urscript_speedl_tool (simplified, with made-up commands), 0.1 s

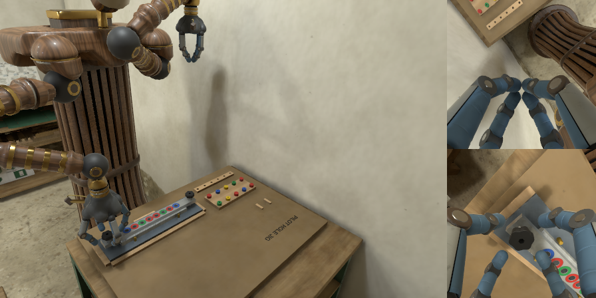R -377 760 767, 0 100 0, 70 0 72, 74, tips 0 -47 179, 47 0 179, 0 47 179, -46 0 179. L -137 245 1351, 0 100 0, -57 0 -82, 10, tips 0 14 179, 14 0 178, 0 -15 179, -14 0 178. Base. Camera 867, 2 46 89, 100 -4 0

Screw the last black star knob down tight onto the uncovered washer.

right: speedl(in_tool([0.000, 0.000, 0.000, -0.01, 0.02, -0.70]), a=5)
right: rq_move(166)
right: set_thumb([0.000, 0.041, 0.000])
right: set_index([-0.044, 0.001, 0.001])
right: set_middle([-0.002, -0.052, -0.003])
right: set_ring([0.041, 0.000, 0.001])
left: speedl(in_tool([0.000, 0.000, 0.000, 0.00, 0.00, 0.00]), a=5)
left: rq_move(242)
left: set_thumb([0.000, 0.000, 0.000])
left: set_index([0.000, 0.000, 0.000])
left: set_middle([0.000, 0.000, 0.000])
left: set_ring([0.000, 0.000, 0.000])
set_base([0.000, 0.000, 0.00])
